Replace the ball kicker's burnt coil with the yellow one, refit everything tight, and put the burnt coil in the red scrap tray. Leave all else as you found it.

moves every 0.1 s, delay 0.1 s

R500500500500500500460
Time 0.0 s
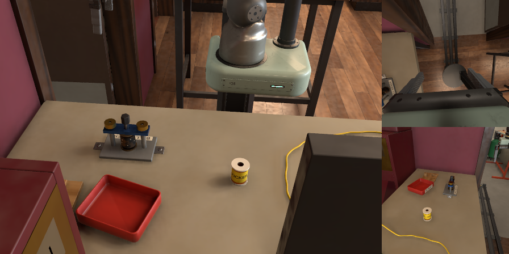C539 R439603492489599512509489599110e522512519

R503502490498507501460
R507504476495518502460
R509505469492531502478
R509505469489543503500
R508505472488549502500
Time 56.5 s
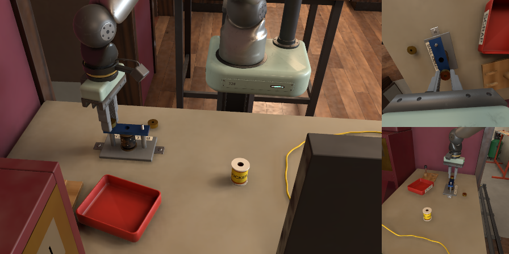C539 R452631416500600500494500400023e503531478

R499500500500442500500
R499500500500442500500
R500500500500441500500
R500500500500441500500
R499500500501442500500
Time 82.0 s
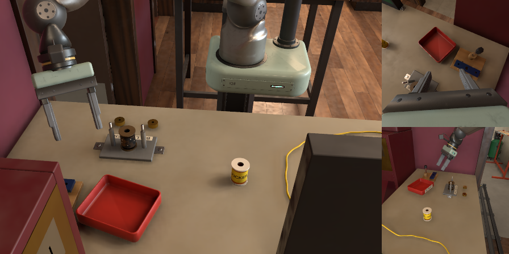C539 R446619399528586458417500445058e490535483

R543510537497469496500
R534514531498478497500e498493515
R526516523498486498500
R514511513
R505505504500498499500
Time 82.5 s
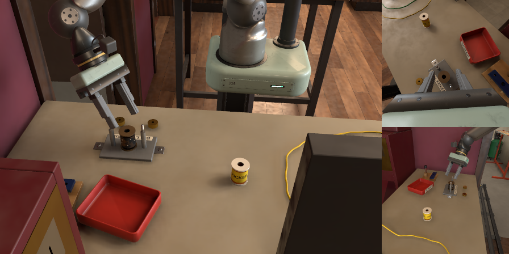C539 R462625413544583467441499419052e490532490

hold
R500502500
hold
hold
hold
R500509500
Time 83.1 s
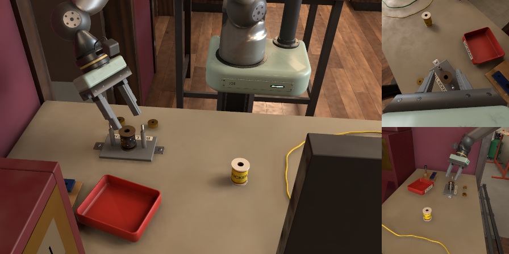C539 R463626414545583468442500419052e490532490

R500518500
R500521500
R500518500
R499514500
R500508500
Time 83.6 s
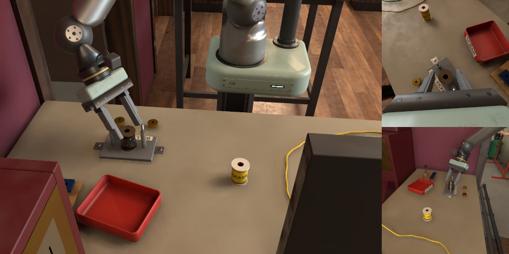C539 R463635414545583468442500419052e487535488

R500504501
R500501500
hold
R500500500500500500460
R500500500500500500460
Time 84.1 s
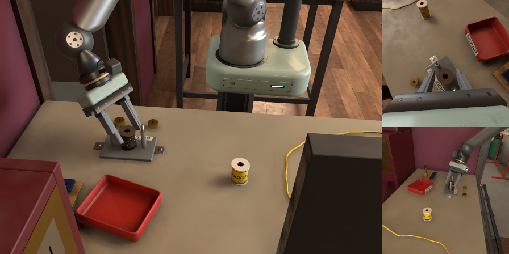C539 R463637414545583468442500419052e486536487

R500500500500500500460
R500500500500500500490
R500500500500500500490
R500500500500500500490
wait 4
R500485499500501500500
R500470497500504500500
R500460487500514500500
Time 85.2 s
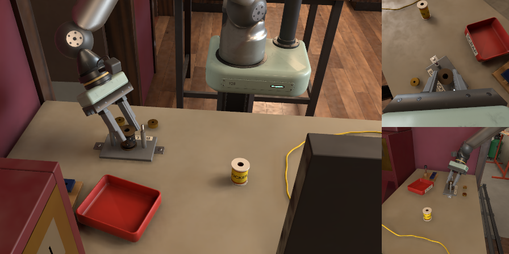C539 R462633413545583467440500420036e489533489

R499459474500524500500
R500470460500529500500
R501487449500532500500
R501503443500533500500
R500513444500533500500
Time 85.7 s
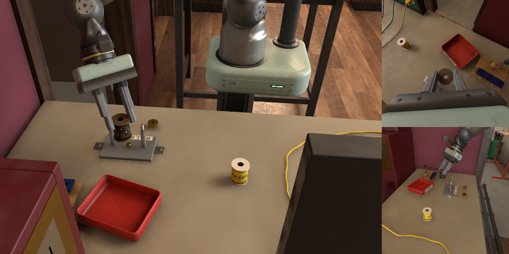C539 R462618393523583450409500458036e500529484

R499521447499533500500
R500526452499531501500
R500525464500522501500
R500523476500511501500
R499515489500505500500
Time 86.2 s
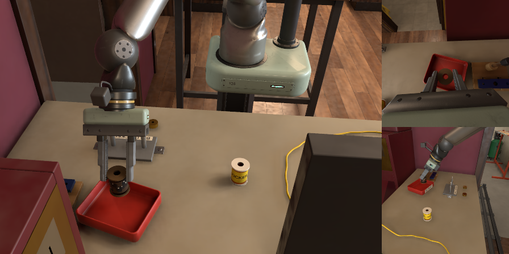C539 R462629370497583445400500506036e507536469

R500506497
R500501500
R500501500
hold
hold
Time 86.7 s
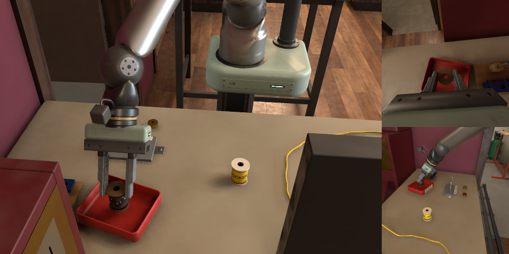C539 R462633367495583445401500510036e508539465

R501501505
R502502509
R501505507
R501509502
R501510500
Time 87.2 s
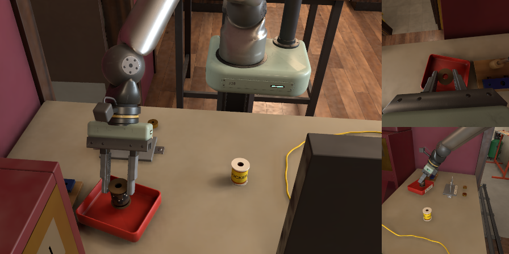C539 R463635369494583445401500510036e507538466

R500507500
R500504500
R500503500500500500520
hold
hold
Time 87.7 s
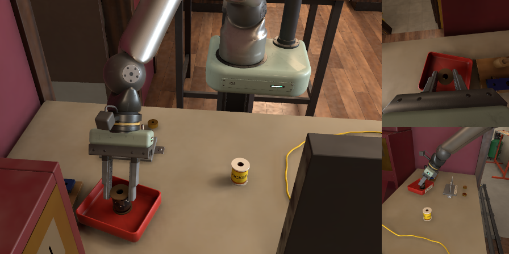C539 R463638369495583445401500510038e506539466

hold
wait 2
R500485500500499500500
R502468501
R510454503500496500500
R521451505501492500500e515478521
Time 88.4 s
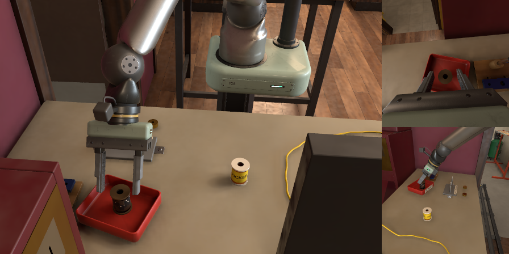C539 R463631369495583445400500509056e508536467

R535459511501491500500e517477525
R547473516501490500500
R555489517501489500500
R557501518501489500500
R557512518501489500500
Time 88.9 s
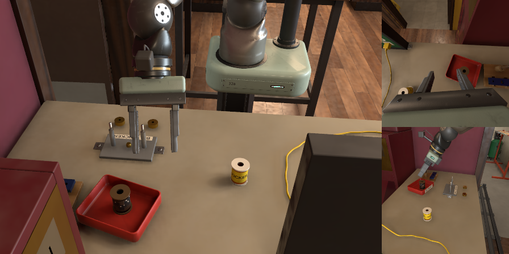C539 R487613377506584446401500490056e521523482

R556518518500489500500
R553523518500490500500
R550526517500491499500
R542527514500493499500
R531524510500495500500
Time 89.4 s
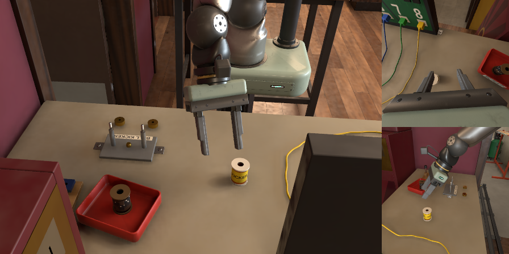C539 R517625386516584448404500471056e525520486

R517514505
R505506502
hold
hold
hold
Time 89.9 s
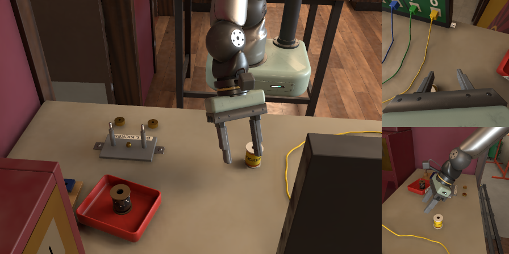C539 R523630388517584448405500468056e524521485

R502496504
R505493509
R505497510501499500500
R503503507
R502505504
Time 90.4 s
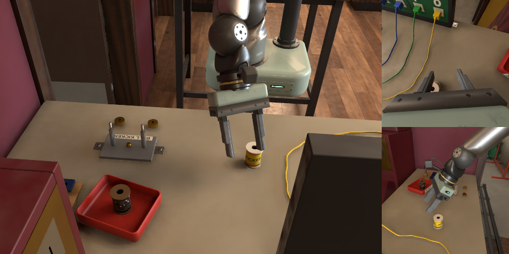C539 R525629391517584449405500468056e526519488

R501503502
R500502500
hold
hold
R507496509500498500500
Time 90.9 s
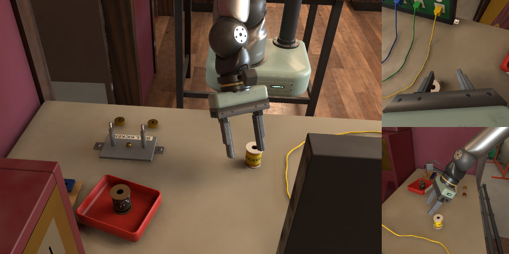C539 R525630393517584449405500467056e525519488

R514494519500497500500
R515497522500497500500
R513503518501498500500
R507505511
R503503504500499500500
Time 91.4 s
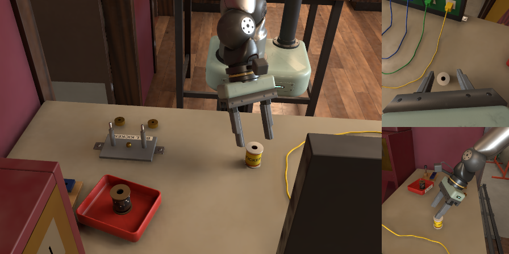C539 R532630401519585451407500464056e528516495

hold
hold
hold
R500508500
R500515500
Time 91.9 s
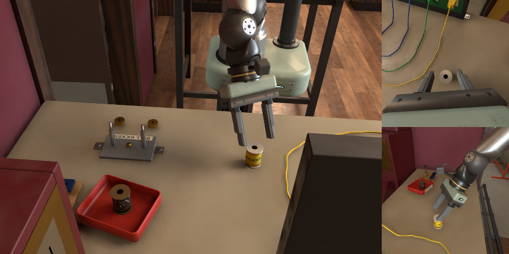C539 R532631402520585451407500463056e527517494

R500517500
R500515500e487505490
R500511500e488505493
R500507500e493503496
Re497501498
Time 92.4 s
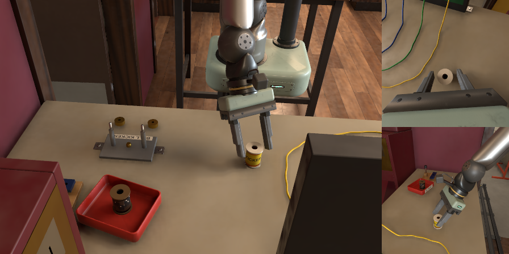C539 R532639402520585451407500463056e521520489

R500501500
hold
R500500500500500500460
R500500500500500500460
R500500500500500500462
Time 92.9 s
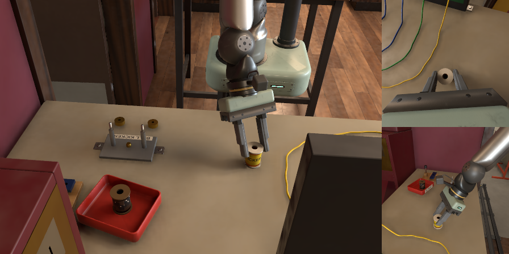C539 R532639402520585451407500463036e521520489

hold
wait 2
R499483500500499500500
R496464501500498500500
R489451502500496500500
R479448502500493500500
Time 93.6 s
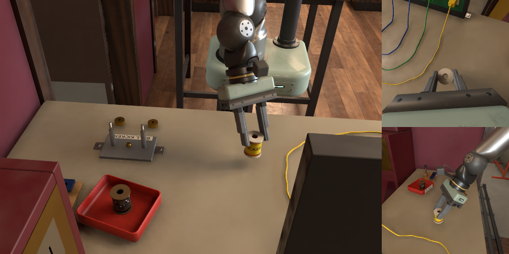C539 R531628402521585451408500461036e526517494

R468450502500491500500
R459457502500490500500
R451466500500489500500
R447474498500489500500
R444484497500490500500
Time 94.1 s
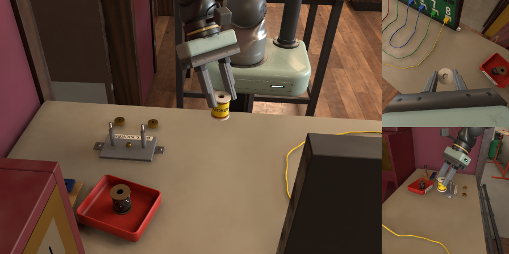C539 R509605403529585456417500444036e527514503

R442492498500490500500
R441501501500490500500
R443511504500490500500e463518480
R448522509499490500500
R453531515499490500500
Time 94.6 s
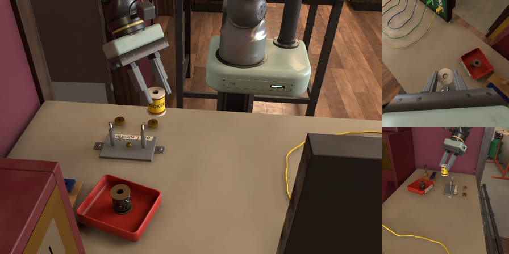C539 R475607405538585464431500428036e506523491

R464540520500490500500
R475547521500491500500
R486546516500494500500
R494539509500497501500
R499523503
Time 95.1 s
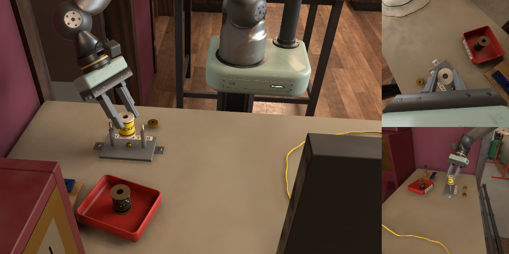C539 R462629413543585469441500419036e494531486

R500508501
hold
hold
hold
R500502500
R500505500
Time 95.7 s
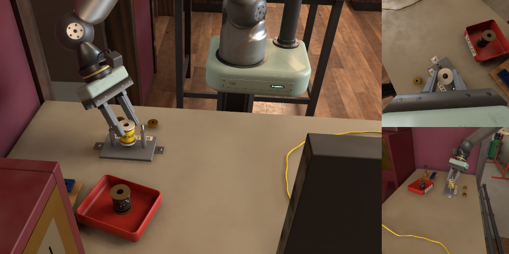C539 R462633414543585469442500419036e492533485

R500507500
R500507500
R500507500
R500506501
hold
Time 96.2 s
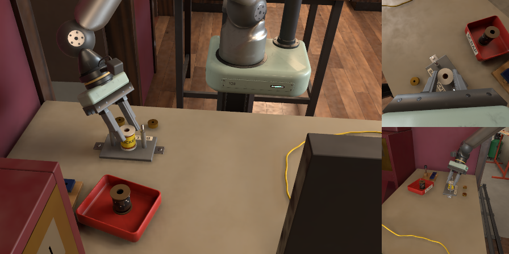C539 R462637414543585469442500419036e490535484

hold
hold
R500501500500500500516
hold
hold
hold
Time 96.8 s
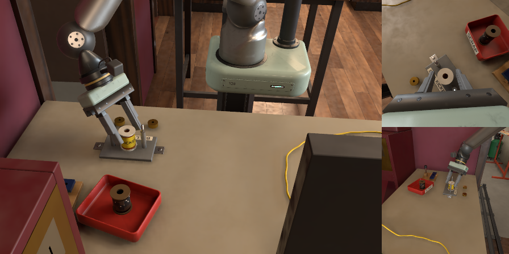C539 R462637414543585469442500419052e490535484

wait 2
R500488500
R499474499500501500500
R497461497501505500500
R492455492502511501500
R481456482502519502500
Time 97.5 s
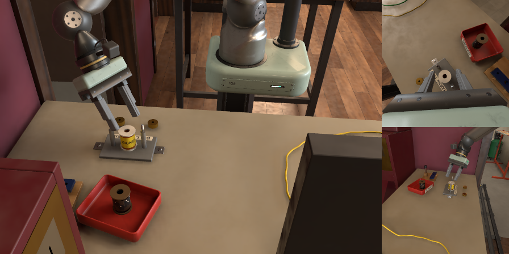C539 R461624413541585467437500422052e494531486

R469464472501526502540
R460481464500530501540
R456496460499530501540
R455512459497530500518
R457524462495530500500
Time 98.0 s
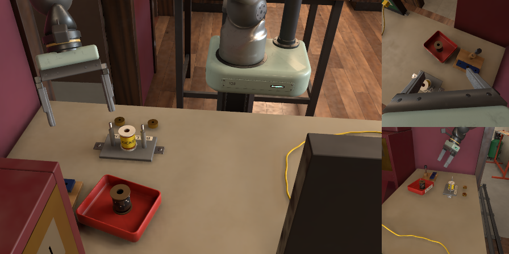C539 R442612395518586453407499463109e496532482

R462535467494529500500
R469541473494527499500
R480540483495519499500e488519488
R489534492497510500500
R495521498499505500500
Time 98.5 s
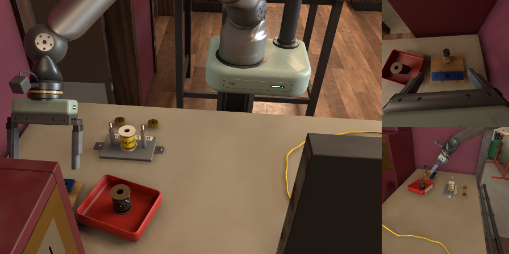C539 R425631381496581442400500507110e490545471

hold
R501502501
hold
R500501500
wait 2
R500507500
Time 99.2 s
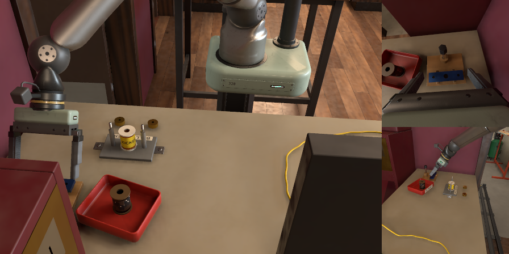C539 R425635381494581442401500510110e488547470

R500514500
R499517500
R500514500
R500510500
R500506500
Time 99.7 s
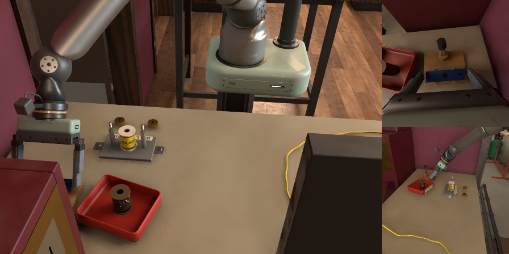C539 R425641381494581442401500510110e486549469

R500503500
hold
hold
R500500501500500500460
R500500501500500500460
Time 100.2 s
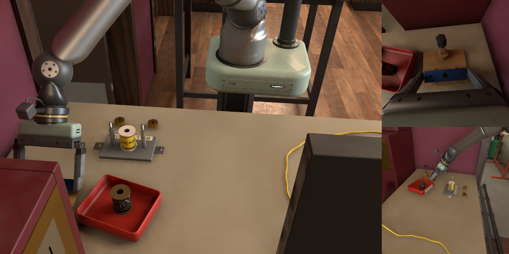C539 R425643381494581442401500510110e486550469

R500499500500500500460
R500499500500500500490
R500500500500500500490
R500500500500500500490
hold
hold
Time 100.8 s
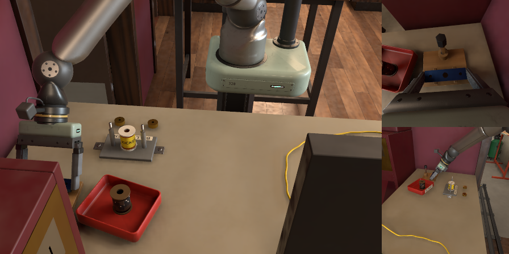C539 R425643381494581442401500510099e486550469

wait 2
R502487502
R506475506
R517470516
R527471524
R533475530
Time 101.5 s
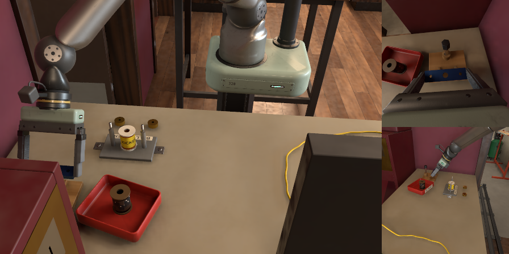C539 R428634384494581442401500510099e490543473

R536483533
R538488534
R538491535
R537496534
R535500532
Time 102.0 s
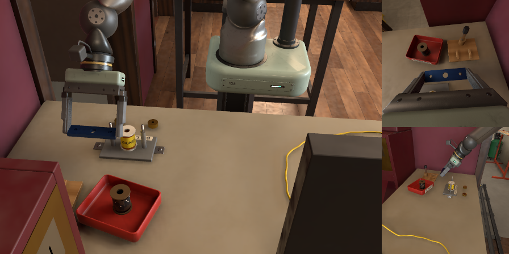C539 R448624402494581442401500510099e504525489

R527504525
R517508517
R508507508
R503504502
hold
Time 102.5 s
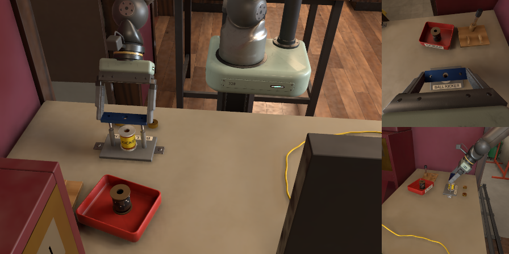C539 R461627414494581442401500510099e511519498

hold
hold
R500503500
R500506500
R500508499
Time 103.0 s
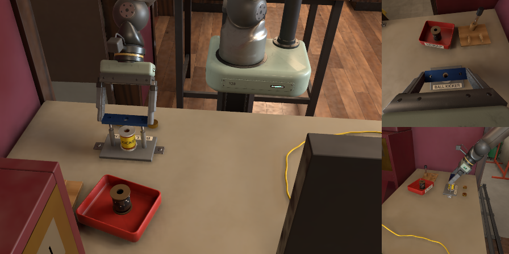C539 R461628414494581442401500510099e510519497

R500508500
R500508500
R500508500
R500508500
R500507500
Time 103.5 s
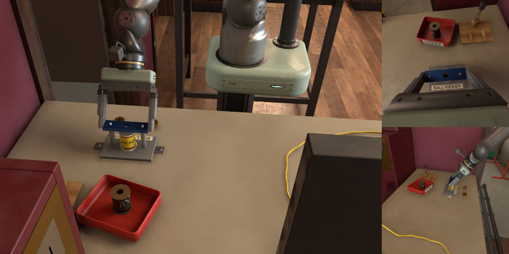C539 R461633414494581442401500510099e507521496

R500504500
hold
hold
hold
R500501500500499500511
hold
